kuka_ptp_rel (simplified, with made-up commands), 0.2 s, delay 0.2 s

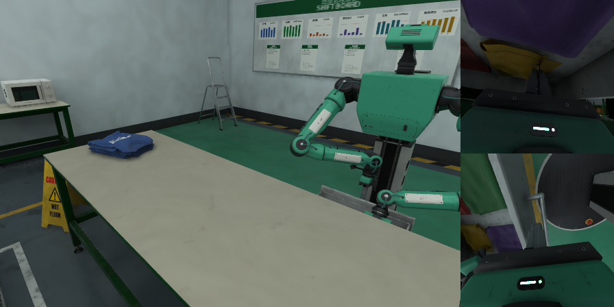R joints 47 16 -121 124 24 -92 33, 193 -28 723, 17 -1 -99, -99 1 -17, 0. L joints 23 31 -78 102 -11 -69 84, 467 95 671, 64 -1 -77, 0 100 -2, 3. Torso joints 688. Base. Camera 1565 293 1459, -68 -64 -37, -69 73 0

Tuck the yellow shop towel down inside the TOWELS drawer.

L: PTP_REL {A1 -0.04, A2 0.09, A3 -0.08, A4 -0.02, A5 -0.59, A6 -0.20, A7 0.01}
L: GRIP(4.8)
